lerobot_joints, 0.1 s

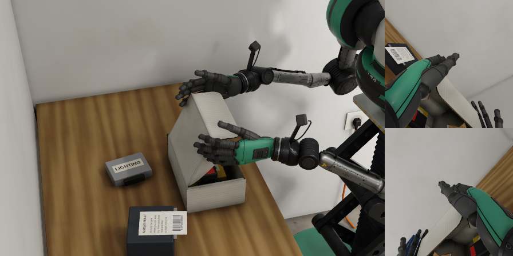R joints -7 16 0 128 40 -21 72, 508 -155 224, 57 82 7, 82 -57 1, 23, tips 69 88 87, 31 122 115, 5 130 121, -18 121 117, -43 103 101. L joints 7 7 -25 118 8 -21 91, 520 -30 221, 41 -91 7, -91 -41 -1, 23, tips 69 -88 87, 31 -122 114, 6 -130 121, -18 -121 116, -43 -103 100. Torso joints 253. Base. Camera 969 1063 1133, -25 -75 -61, -94 33 -1
{"right_j1.pos": -7.4, "right_j2.pos": 16.3, "right_j3.pos": 0.3, "right_j4.pos": 128.1, "right_j5.pos": 39.6, "right_j6.pos": -20.5, "right_j7.pos": 71.6, "right_grip.pos": 24, "right_thumb_x.pos": 68.6, "right_thumb_y.pos": 87.7, "right_thumb_z.pos": 86.7, "right_index_x.pos": 30.8, "right_index_y.pos": 121.7, "right_index_z.pos": 114.8, "right_middle_x.pos": 5.4, "right_middle_y.pos": 130.2, "right_middle_z.pos": 120.9, "right_ring_x.pos": -18.0, "right_ring_y.pos": 120.8, "right_ring_z.pos": 116.7, "right_little_x.pos": -42.6, "right_little_y.pos": 102.8, "right_little_z.pos": 100.6, "left_j1.pos": 7.0, "left_j2.pos": 7.4, "left_j3.pos": -24.9, "left_j4.pos": 117.6, "left_j5.pos": 8.5, "left_j6.pos": -21.4, "left_j7.pos": 91.2, "left_grip.pos": 24, "left_thumb_x.pos": 68.5, "left_thumb_y.pos": -88.0, "left_thumb_z.pos": 86.9, "left_index_x.pos": 31.1, "left_index_y.pos": -121.8, "left_index_z.pos": 114.3, "left_middle_x.pos": 5.6, "left_middle_y.pos": -129.7, "left_middle_z.pos": 121.1, "left_ring_x.pos": -17.7, "left_ring_y.pos": -121.4, "left_ring_z.pos": 116.5, "left_little_x.pos": -43.0, "left_little_y.pos": -103.1, "left_little_z.pos": 100.4, "t1.pos": 253.3, "forward.pos": 0.0, "left.pos": 0.0, "turn_left.pos": 0.0}

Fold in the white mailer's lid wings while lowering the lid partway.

{"right_j1.pos": -9.9, "right_j2.pos": 20.0, "right_j3.pos": -1.9, "right_j4.pos": 127.0, "right_j5.pos": 43.6, "right_j6.pos": -13.7, "right_j7.pos": 70.2, "right_grip.pos": 24, "right_thumb_x.pos": 68.3, "right_thumb_y.pos": 87.7, "right_thumb_z.pos": 86.5, "right_index_x.pos": 30.8, "right_index_y.pos": 121.2, "right_index_z.pos": 114.7, "right_middle_x.pos": 5.4, "right_middle_y.pos": 130.0, "right_middle_z.pos": 121.0, "right_ring_x.pos": -22.5, "right_ring_y.pos": 113.4, "right_ring_z.pos": 120.0, "right_little_x.pos": -43.5, "right_little_y.pos": 100.9, "right_little_z.pos": 101.5, "left_j1.pos": 5.1, "left_j2.pos": 9.1, "left_j3.pos": -26.3, "left_j4.pos": 116.5, "left_j5.pos": 10.1, "left_j6.pos": -15.7, "left_j7.pos": 91.3, "left_grip.pos": 24, "left_thumb_x.pos": 67.6, "left_thumb_y.pos": -88.4, "left_thumb_z.pos": 86.8, "left_index_x.pos": 31.2, "left_index_y.pos": -121.8, "left_index_z.pos": 114.3, "left_middle_x.pos": 5.6, "left_middle_y.pos": -130.5, "left_middle_z.pos": 121.2, "left_ring_x.pos": -22.3, "left_ring_y.pos": -111.6, "left_ring_z.pos": 120.7, "left_little_x.pos": -43.0, "left_little_y.pos": -100.5, "left_little_z.pos": 101.8, "t1.pos": 253.1, "forward.pos": 0.1, "left.pos": 0.0, "turn_left.pos": 0.0}
